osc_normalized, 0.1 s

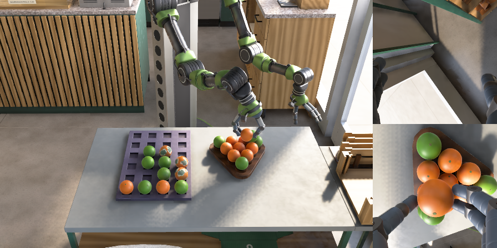R 747 -294 908, 0 0 -100, -86 -50 0, 44, tips 0 -31 145, 12 31 146, -12 30 147. L 687 221 704, 57 0 -82, -82 0 -57, 126, tips 0 75 145, 12 -74 147, -12 -74 147. Camera 1500 -1181 1781, -64 50 -59, 62 79 -1

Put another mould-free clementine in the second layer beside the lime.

[-0.007, 0.016, -0.079, 0.000, 0.000, 0.000, 0.53, 0.000, 0.000, 0.000, 0.000, 0.000, 0.000, 0.000, 0.000, 0.000, 0.000, 0.000, 0.000, 0.000, 0.000, 0.000, -1.00, 0.000, 0.000, 0.000, 0.000, 0.000, 0.000, 0.000, 0.000, 0.000]
